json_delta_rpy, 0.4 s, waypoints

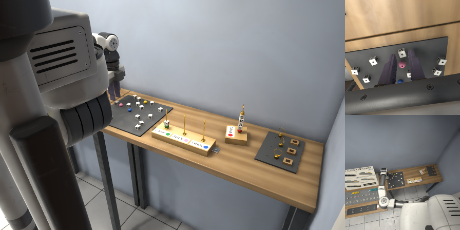R 624 398 846, -1 -2 -100, 98 21 -1, 23. Base. Camera 50 -386 1323, 66 54 -52, 63 -77 -1

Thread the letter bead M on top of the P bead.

{"arm": {"position": {"x": -1.2, "y": -2.1, "z": -18.9}, "rotation": {"roll": 0.7, "pitch": -0.1, "yaw": 5.1}}}
